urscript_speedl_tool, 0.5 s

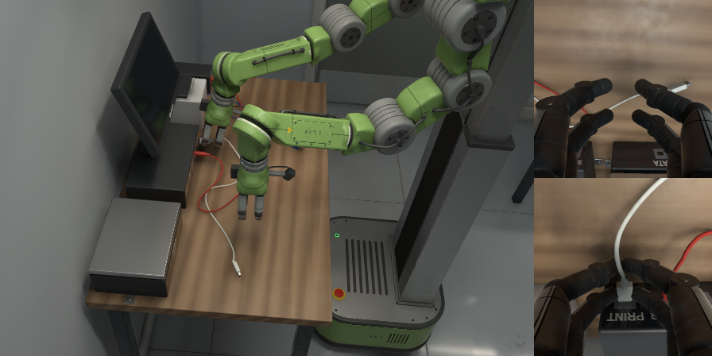R -98 1047 1119, -22 98 0, -4 -1 -100, 0, tips 19 -7 143, 18 6 144, -18 16 147, -18 -13 147. L 19 976 818, 0 100 0, -6 0 -100, 22, tips 18 19 147, 18 -19 147, -18 -18 146, -18 18 146. Base. Camera 1086, 4 73 68, 100 -6 0

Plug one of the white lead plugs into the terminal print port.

speedl(in_tool([0.010, -0.002, -0.001, 0.00, 0.00, 0.00]), a=5) # right
rq_move(255) # right
set_thumb([-0.002, -0.009, 0.005]) # right
set_index([0.000, 0.014, 0.008]) # right
set_middle([0.000, 0.011, 0.005]) # right
set_ring([0.000, -0.012, 0.007]) # right
speedl(in_tool([0.001, 0.000, 0.000, 0.00, 0.00, 0.00]), a=5) # left
rq_move(211) # left
set_thumb([0.000, 0.000, 0.000]) # left
set_index([0.000, 0.000, 0.000]) # left
set_middle([0.000, 0.000, 0.000]) # left
set_ring([0.000, 0.000, 0.000]) # left
set_base([0.000, 0.000, 0.000])
